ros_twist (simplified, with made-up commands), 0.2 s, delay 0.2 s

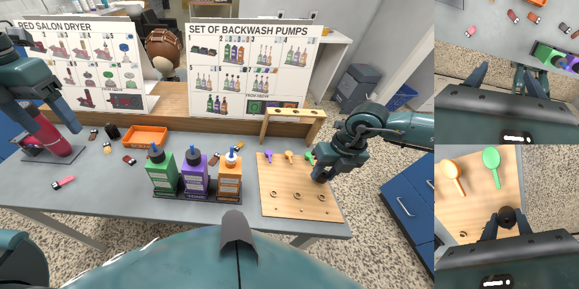R 417 -285 40, 0 -1 -100, 3 -100 1, 36. L 331 351 257, 1 0 -100, 6 -100 0, 76. Base. Head 5 46. Camera 109 7 465, 69 6 -72, 9 -100 0

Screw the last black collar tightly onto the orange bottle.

right_twist: {linear: {x: -0.033, y: 0.170, z: 0.143}, angular: {x: 0.00, y: -0.01, z: 0.51}}
right_gripper: {position: 0.020}
left_twist: {linear: {x: 0.000, y: 0.000, z: 0.000}, angular: {x: 0.00, y: 0.00, z: 0.00}}
left_gripper: {position: 0.076}
cmd_vel: {linear: {x: 0.000, y: 0.000}, angular: {z: 0.00}}
head: {pan: 0.00, tilt: 0.00}
